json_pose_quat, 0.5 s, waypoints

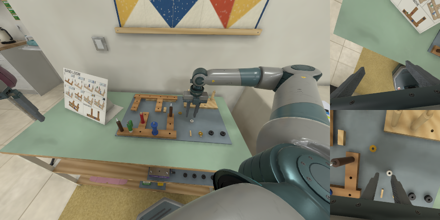R 480 -413 80, 0 1 -100, -53 -85 -1, 38. L 631 335 252, 0 0 -100, 0 -100 0, 128. Base. Head -28 43. Camera 125 -39 585, 64 -34 -69, -47 -88 0
{"right": {"position": [0.480, -0.413, 0.080], "rotation": [0.004, -0.962, 0.275, 0.000], "gripper": 0.038}, "left": {"position": [0.631, 0.335, 0.252], "rotation": [0.000, 1.000, 0.000, -0.001], "gripper": 0.128}, "base": [0.000, 0.000, 0.000], "head": [-0.488, 0.756]}

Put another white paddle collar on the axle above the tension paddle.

{"right": {"position": [0.471, -0.429, 0.024], "rotation": [0.001, -0.962, 0.275, 0.000]}, "left": {"position": [0.632, 0.336, 0.252]}}
